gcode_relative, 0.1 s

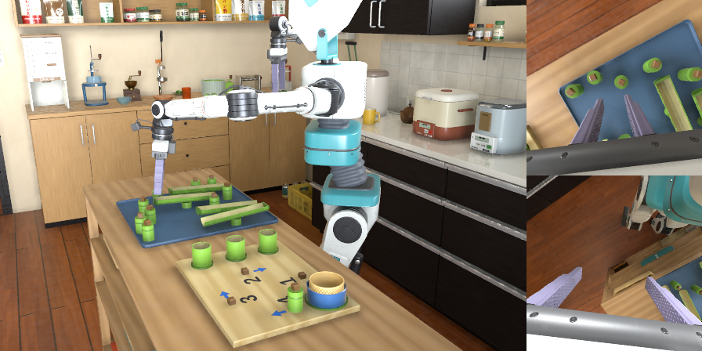R 299 -270 374, 0 0 -100, 0 100 0, 128. L 563 389 133, 13 5 -99, 33 -94 0, 42. Base. Camera -137 1858 656, 22 -93 -29, -97 -23 -1

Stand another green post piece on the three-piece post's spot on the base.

T2 G91 G1 X18.5 Y-15.6 Z-4.7 A0.2 B-0.2 C0.0 S42.2
